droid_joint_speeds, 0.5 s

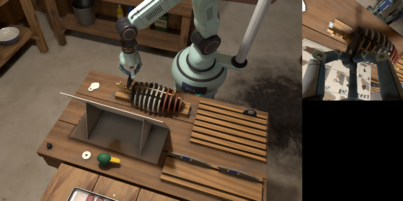R joints 47 6 108 11 62 -140, 286 -286 1031, 0 6 -100, 3 100 6, 5, tips 0 -14 132, 7 5 131, -7 6 131. Torso joints 230. Base. Camera 1077 29 1882, -61 -17 -77, -29 96 2

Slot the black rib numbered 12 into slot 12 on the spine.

[0.05, 0.05, 0.00, 0.01, -0.04, -0.09, 1.00, 0.000, 0.000, 0.000, 0.002, -0.001, 0.001, 0.000, 0.000, 0.000, 0.000, 0.000, 0.000, 0.000]
